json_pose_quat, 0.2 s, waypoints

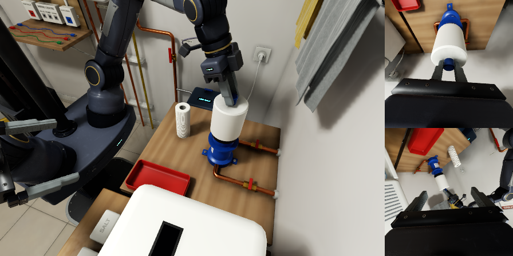R 333 -166 311, 33 84 -43, -82 48 32, 110. L 567 158 286, 42 -4 -90, 9 100 0, 26. Camera 641 -250 615, -27 60 -75, 90 43 2
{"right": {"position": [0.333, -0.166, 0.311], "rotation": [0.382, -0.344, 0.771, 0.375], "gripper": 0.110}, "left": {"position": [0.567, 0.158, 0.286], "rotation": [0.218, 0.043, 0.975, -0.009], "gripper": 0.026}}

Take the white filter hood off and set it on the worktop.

{"left": {"position": [0.564, 0.164, 0.336], "rotation": [0.218, 0.041, 0.975, -0.009], "gripper": 0.014}}
